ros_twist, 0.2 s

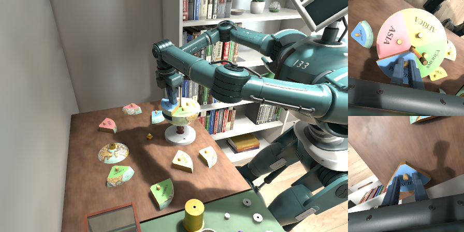R 521 -356 52, 0 0 -100, 100 9 0, 26. L 508 -73 185, -14 -11 -98, -58 81 -1, 11. Base. Camera 481 727 616, 2 -85 -53, -100 -3 -1

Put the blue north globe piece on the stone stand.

right_twist: {linear: {x: 0.002, y: -0.001, z: -0.031}, angular: {x: 0.00, y: 0.00, z: 0.00}}
right_gripper: {position: 0.026}
left_twist: {linear: {x: -0.002, y: -0.001, z: -0.028}, angular: {x: 0.00, y: 0.00, z: 0.00}}
left_gripper: {position: 0.000}
cmd_vel: {linear: {x: 0.000, y: 0.000}, angular: {z: 0.00}}
